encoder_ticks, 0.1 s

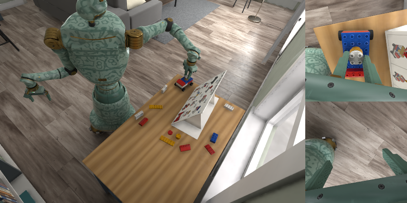R joints -5 -3 56 122 140 140 73, 194 -472 680, 1 0 -100, 5 -100 0, 110. L joints 102 135 -105 107 -121 90 59, 128 635 834, 0 0 -100, 92 38 0, 31. Torso joints 246. Base. Camera 1102 230 1741, -62 10 -78, 9 99 6
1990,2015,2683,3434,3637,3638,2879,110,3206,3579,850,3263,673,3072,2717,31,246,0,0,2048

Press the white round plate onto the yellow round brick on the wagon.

1989,2015,2682,3436,3637,3640,2879,110,3212,3577,837,3257,672,3062,2719,0,246,0,0,2048
